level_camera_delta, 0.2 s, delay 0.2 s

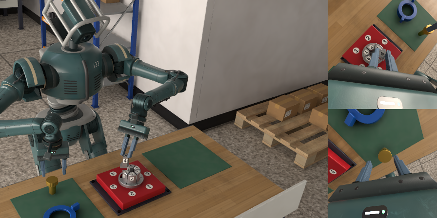R -315 971 1203, 0 100 0, -96 0 -28, 62. L -54 915 1277, -21 83 -52, -92 0 39, 19. Base. Camera 1071, 5 48 87, 100 -10 0

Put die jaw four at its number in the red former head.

R495514499500500500491 L502508501500500500481 B500500500
